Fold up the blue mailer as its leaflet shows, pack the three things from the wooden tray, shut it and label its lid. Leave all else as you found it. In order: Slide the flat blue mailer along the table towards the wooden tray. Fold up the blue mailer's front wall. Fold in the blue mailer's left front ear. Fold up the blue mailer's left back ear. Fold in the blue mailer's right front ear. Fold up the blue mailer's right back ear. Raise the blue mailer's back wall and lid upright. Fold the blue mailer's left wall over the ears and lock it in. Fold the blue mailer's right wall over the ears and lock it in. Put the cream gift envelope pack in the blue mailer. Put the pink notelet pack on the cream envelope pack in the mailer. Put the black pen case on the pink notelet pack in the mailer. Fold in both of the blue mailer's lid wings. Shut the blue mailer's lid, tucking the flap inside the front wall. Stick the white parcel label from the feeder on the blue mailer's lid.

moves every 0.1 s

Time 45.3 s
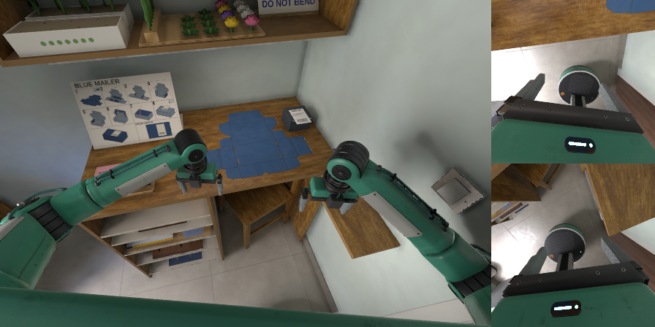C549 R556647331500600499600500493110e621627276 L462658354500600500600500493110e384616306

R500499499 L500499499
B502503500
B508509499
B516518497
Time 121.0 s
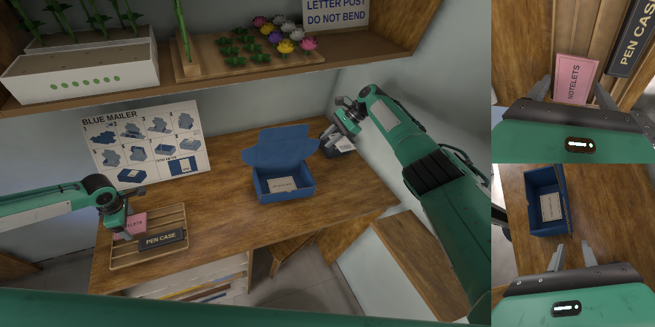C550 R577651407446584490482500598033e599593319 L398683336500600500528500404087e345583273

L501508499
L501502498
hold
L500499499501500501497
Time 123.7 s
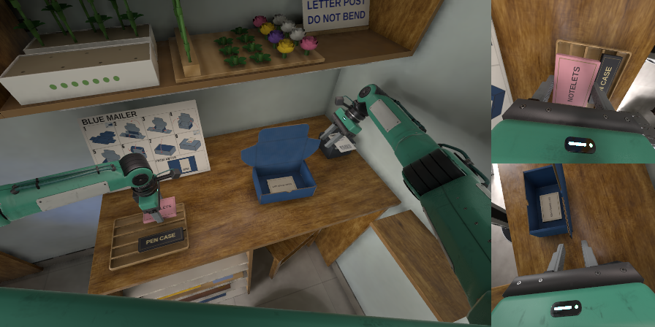C550 R577651407446584490482500598033e599593319 L425670344500600500526500404072e356592290

L551494514501501500500
L551496515501502500497
L550496515
L550495515500501500500
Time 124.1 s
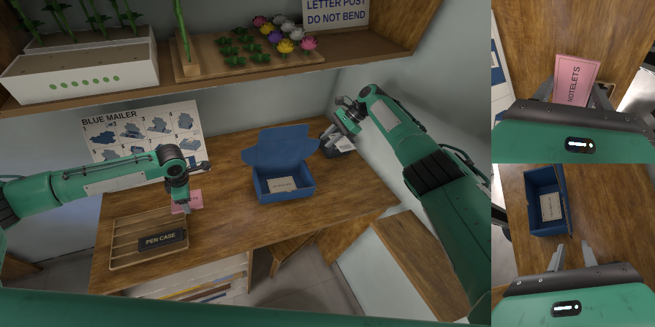C550 R577651407446584490482500598033e599593319 L450668352500600500524500403072e371599305

L550495515500501500500
L550494514
L551493513501501500500e545505528
L551492512e546502526
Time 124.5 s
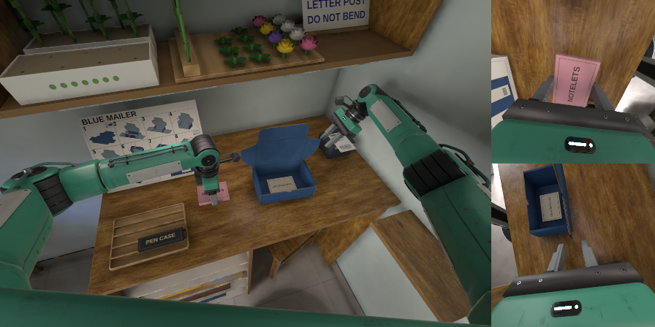C550 R577651406446584490482500598033e599593319 L472666359500600500523500403072e389603318

L550491512500501500500e547502523
L550491512500502500500e548501521
L550491512e549499519
L549492513
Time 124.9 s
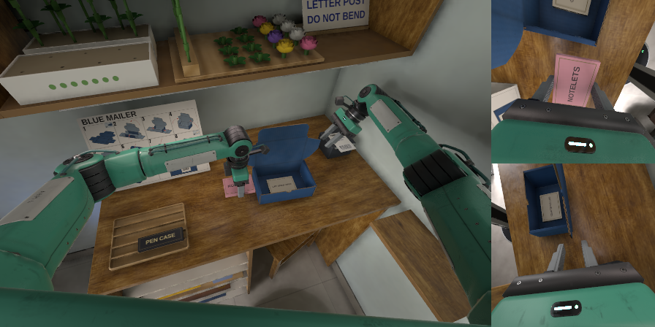C550 R577651406446584490482500598033e599593319 L492663364499600500521500402072e410603327

L549494514501501499500
L549497515
L548502517500501500500
L547506519500502500500
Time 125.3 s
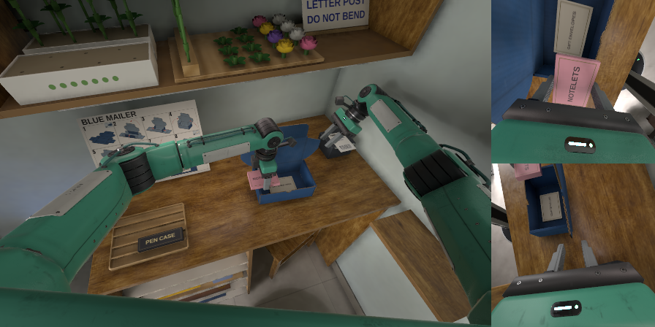C550 R577651406446584490482500598033e599593319 L514662371500600500520500402072e433602331

L546507520
L538506517
L528504512
L514502506
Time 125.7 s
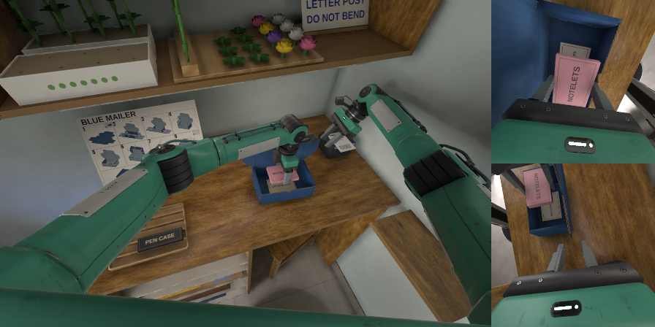C550 R577651406446584490482500598033e598593318 L534665379499600499518499402072e455600330

hold
hold
hold
L499499499
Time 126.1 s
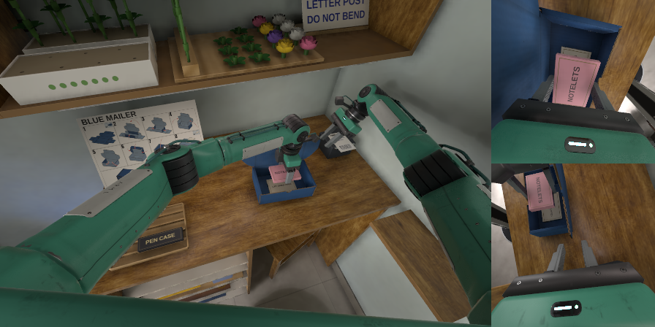C550 R577651406446584490482500598033e599593319 L535666380500600500518500402072e457600330

hold
L499507499
L498521499
L498533499e513509492
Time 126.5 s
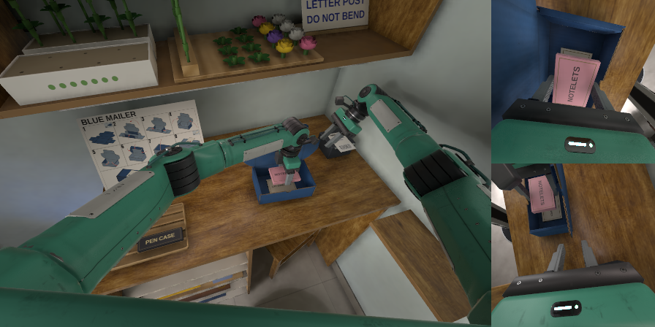C550 R577651406446584490482500598033e599593319 L535668380500600500518500402072e458601329

L498537499
L498530499
L498519498
L498507499501501500512
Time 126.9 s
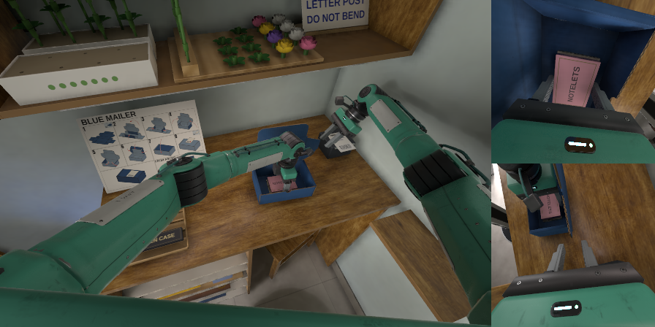C550 R577651406446584490482500598033e599593318 L534684380500600500518500402072e462606326

hold
hold
hold
L499490499
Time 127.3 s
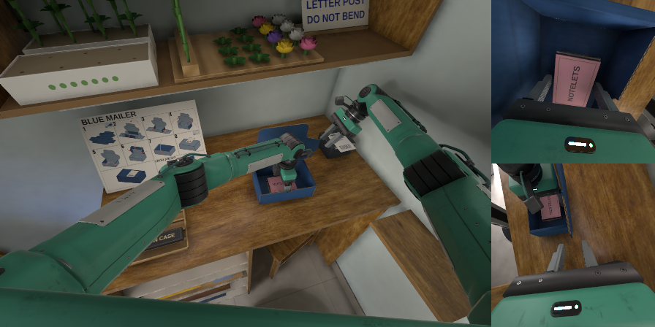C550 R577651406446584490482500598033e599593319 L535684380499600500517500402084e462606326

L499472499
L494459496
L484456491500499500500e471487513
L473463485499499500496e460491511
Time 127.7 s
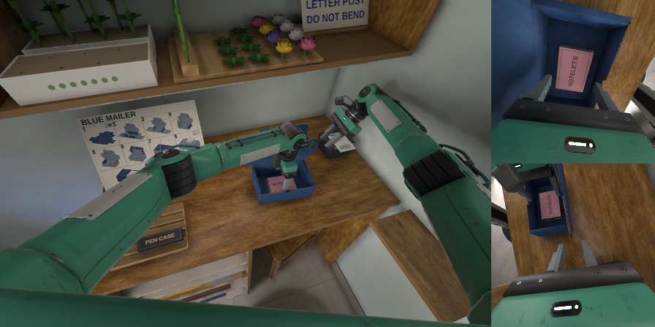C550 R577651406446584490482500598033e598593319 L532670379500600501518501402084e453602330

L462475480499499500500e451498506
L455486476e446504501
L452493474499499500500e447506497
L452499474499498500497e449506493
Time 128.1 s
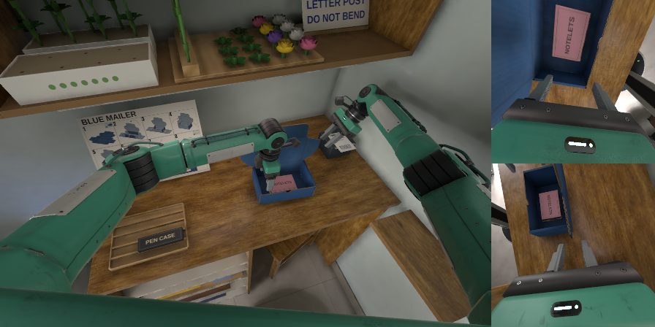C550 R577651406446584490482500598033e599593319 L514662369500600500519500402080e429602331

L453502474
L452505474500499500496
L452506475500498500500
L452506475
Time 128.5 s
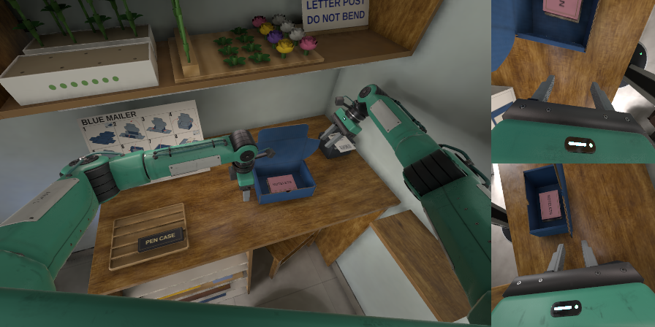C550 R577651406446584490482500598033e599593319 L494664359500600501522501402073e407605325

L452506474499499501500
L452506474499499501497
L454506475499498500500
L454505475500498500497
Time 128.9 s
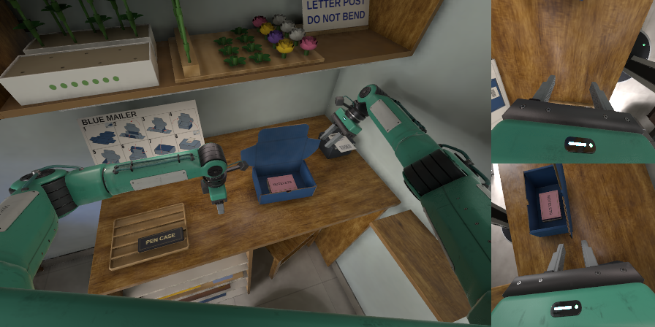C550 R577651406446584490482500598033e599593319 L473667348500600500524500403070e386605315

L453504475500499500500e459490474
L453505474499499500496
L454504475
L455504475500499500500
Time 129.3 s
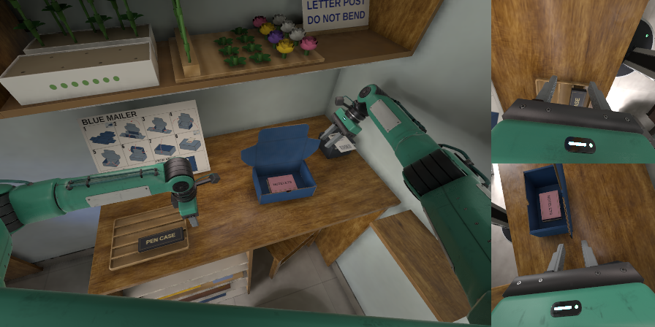C550 R577651406446584490482500598033e599593319 L453669337500600500525500403063e368600302

L454503475500498500500
L454503474500498501497
L455504475
L463510479500499500500
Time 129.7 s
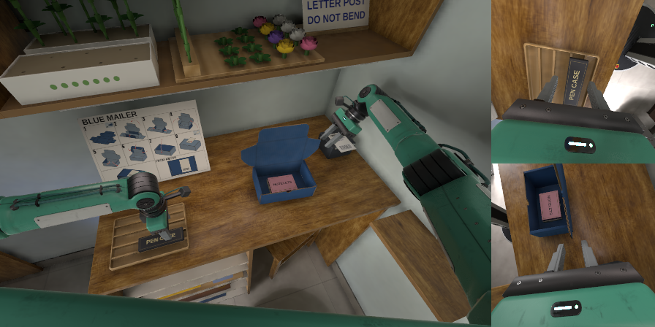C550 R577651407446584490482500598033e599593319 L433671327500600501528501404060e353592285

L479517488
L493516495
hold
hold
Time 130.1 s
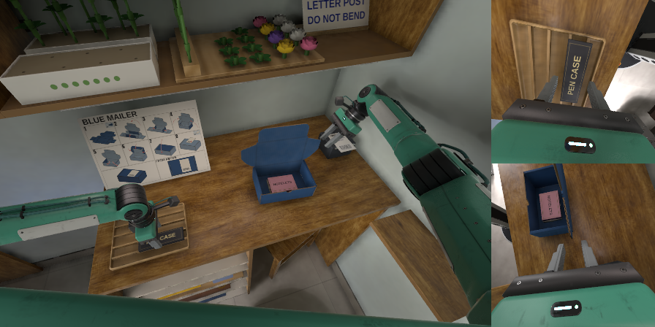C550 R577651407446584490482500598033e599593319 L427677324500600500528500404060e350591280

hold
L500499499
hold
hold
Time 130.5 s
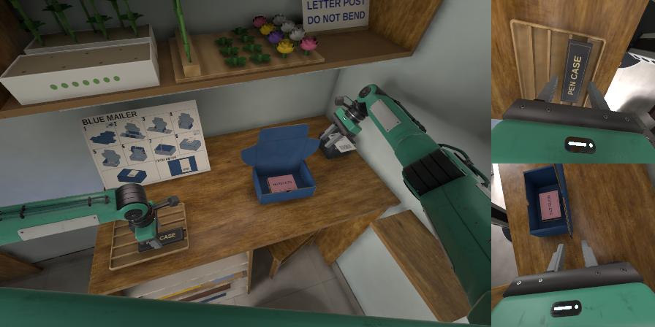C550 R577651407446584490482500598033e599593319 L427676324500600500528500404060e350591280

hold
L502507499500500500497
L503515499
L502518499
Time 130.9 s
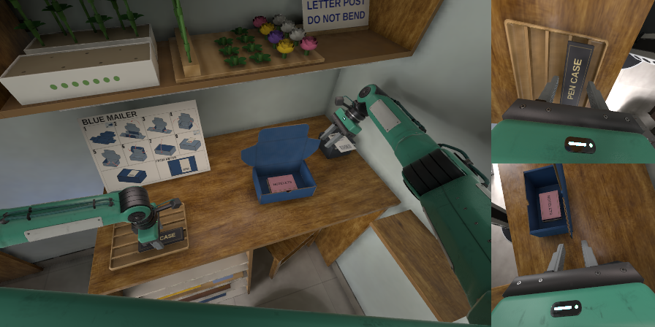C550 R577651407446584490482500598033e599593319 L427681324500600500528500404057e351593281

L501516499e505506506
L500509498
hold
hold
L500499499500500500497
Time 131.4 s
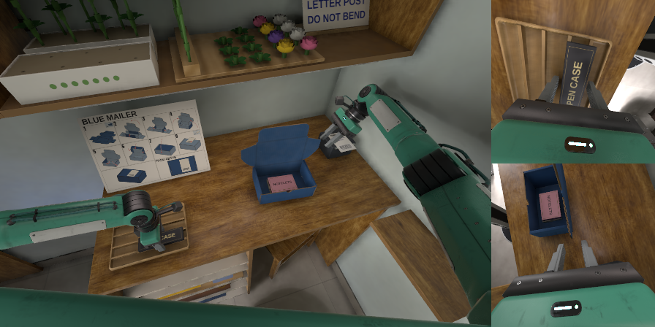C550 R577651407446584490482500598033e599593319 L427684324500600500528500404057e352594282

hold
L500499499500500500497
hold
L501499499500500500497
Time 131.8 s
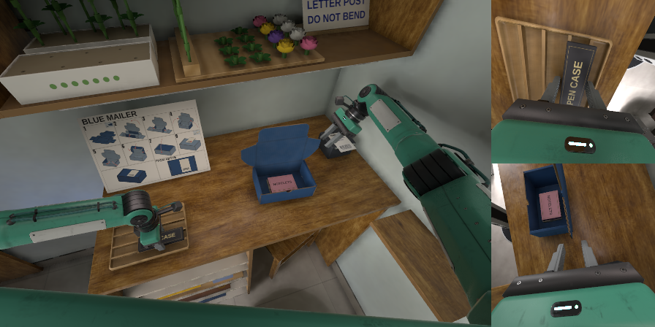C550 R577651407446584490482500598033e599593319 L427684324500600500528500404052e352594282

hold
L500500499500500500497
hold
L500499499500500500497
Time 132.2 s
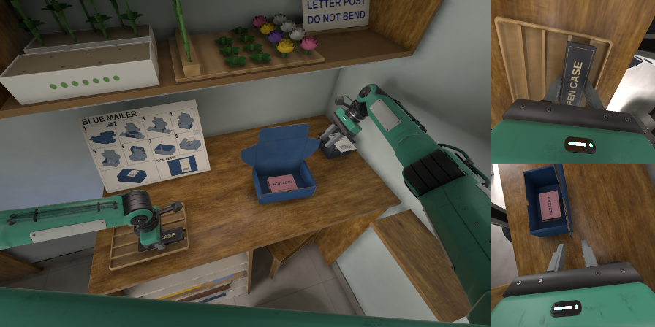C550 R577651407446584490482500598033e599593319 L427684324500600500528500404046e352594282

hold
L501499499500500500497
hold
L501497499500500501497
L501488499500500501497
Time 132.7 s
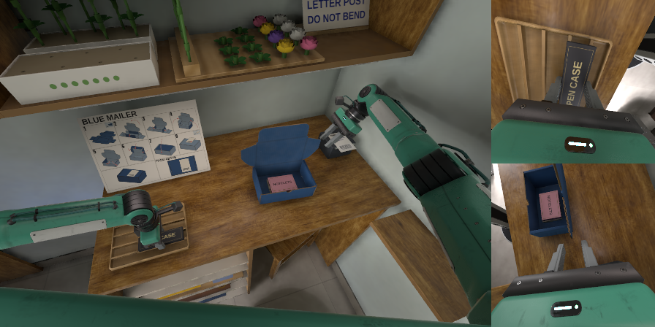C550 R577651407446584490482500598033e599593319 L427684324500600500528500404044e352594282

L504478501500500500497
L518473507500501500497
L534474515500501500497
L544481520500501500497
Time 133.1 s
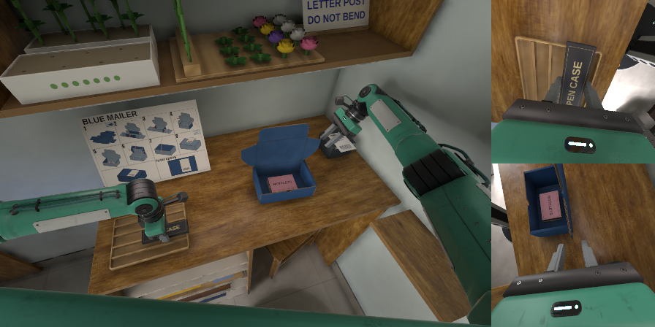C549 R577650407446584490482500598033e599593320 L435674327500600500527500404044e355594288

L548487522500501500500
L548490522501501500500
L547491521501502500497
L547491521e541510536
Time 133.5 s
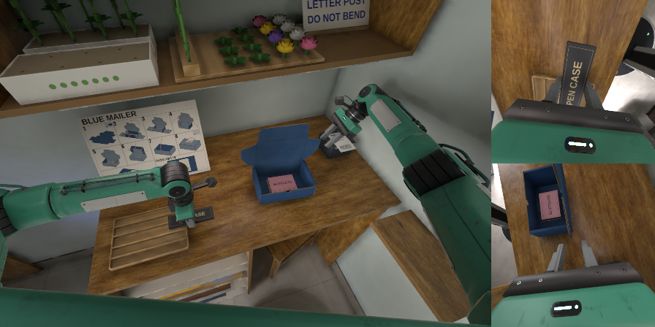C550 R577651407446584490482500598033e599593319 L456669337500600500526500403044e370602303

L548492521500501500500e543507534
L548493523500501500500
L547493523500502500500
L547493523
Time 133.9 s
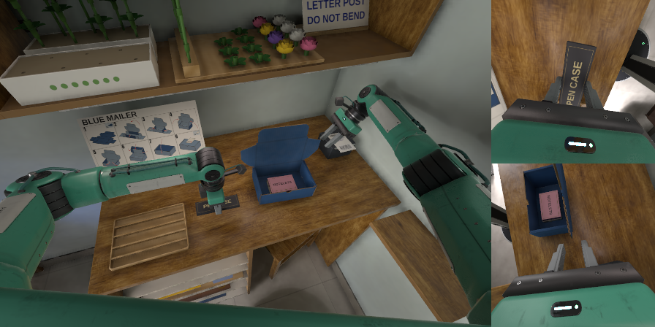C550 R577651407446584490482500598033e599593319 L474667346499600500524500403044e390605317

L546493523501501499500
L546492523501501499500
L545492523501502500500
L545492524
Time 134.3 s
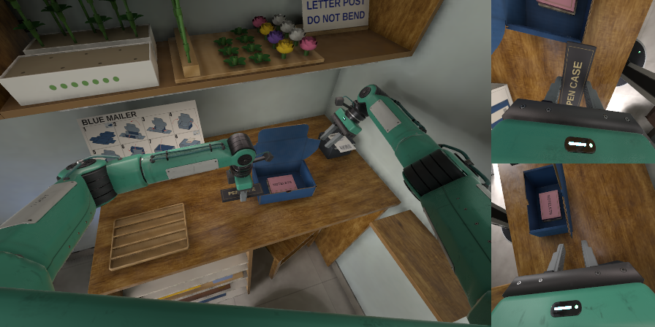C550 R577651406446584490482500598033e599593319 L495664357500600500522500402044e410606326

L545493525
L545496525500501499500e552491513
L545500524500502499500
L544503526
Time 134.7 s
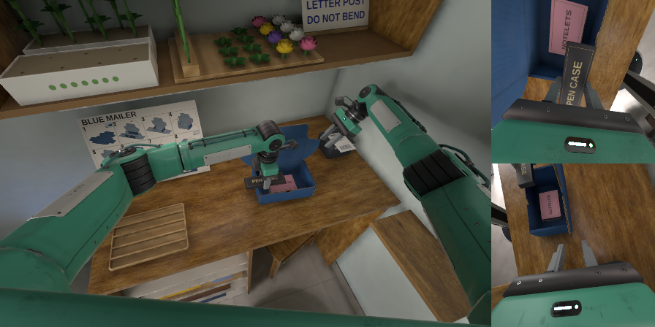C550 R577651406446584490482500598033e599593319 L518663370500600499519499402044e433602331

L542506525501501500500
L536506521
L527505516501501499500
L513503509
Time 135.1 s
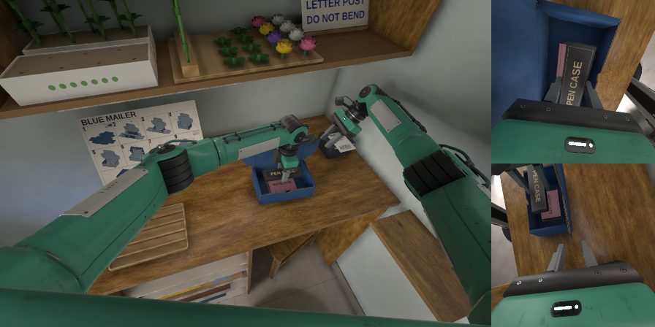C550 R577651406446584490482500598033e598593318 L534666379499600499518499402044e455600330

hold
hold
L498499499501500500500
L499501499
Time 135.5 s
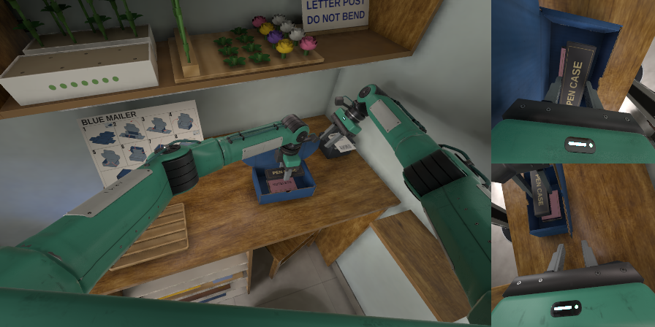C550 R577651406446584490482500598033e599593319 L535666380500600500518500402044e457600330

L500511499
L499523499
L497530498
L497529499
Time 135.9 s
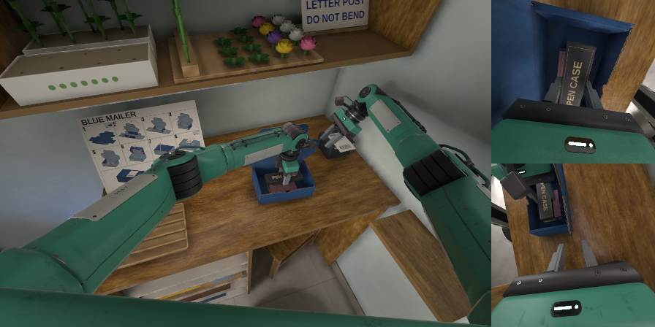C550 R577651406446584490482500598033e598593319 L535673380500600500518500402044e459603328

L498520498
L498510498500500500512
L498504499
hold
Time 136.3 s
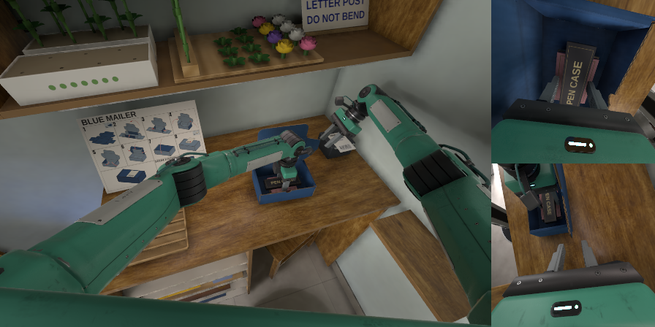C550 R577651406446584490482500598033e599593319 L534682380499600500518500402055e461606326

hold
L499496498
L499482498e496491505
L496466499501500499497
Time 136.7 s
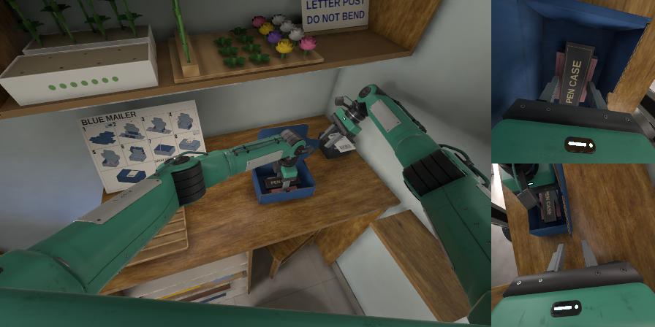C550 R577651406446584490482500598033e598593319 L534679380500600500518500402056e460604327

L485459498501500495500
L473461496501500491497
L461469496502500487500
L454478496502500484497
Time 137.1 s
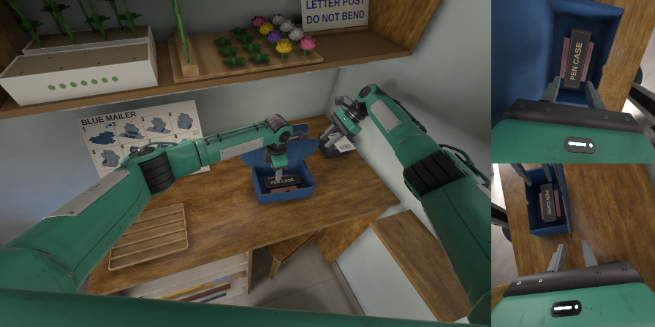C550 R576651406446584490482500598033e598593319 L524663379512599503518501402050e437603331

L450483495502500482500e424510488
L451484495503500482497e427508482
L452484495503500483500
L452484497503500483497
